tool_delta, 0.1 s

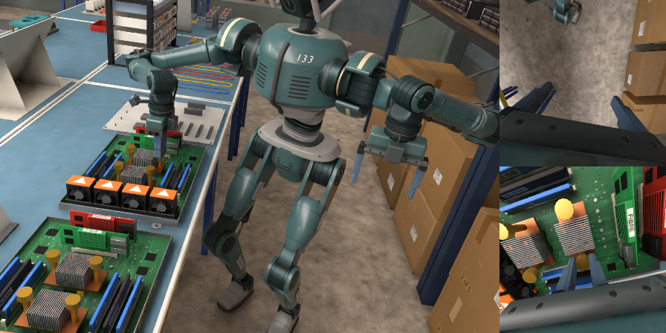R -187 606 1077, 0 100 0, 15 0 99, 24. L 345 461 773, 0 100 0, 94 0 -34, 110. Base. Camera 679, 6 50 86, 99 -12 0

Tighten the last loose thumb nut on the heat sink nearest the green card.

R499501500500500555476 L500500500 B500500500
